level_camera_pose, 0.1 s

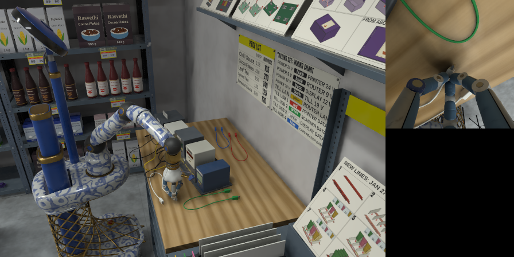R -105 910 1098, -4 100 -3, -77 -5 -63, 3, tips 0 -11 148, 7 4 147, -7 5 147. Base. Camera 1790, -1 46 89, 100 2 0
R474728525496600497423495437003t500500500i500500500m500500500 B500500500

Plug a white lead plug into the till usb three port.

R475729525484598487424479439003t500496500i499499500m501498499
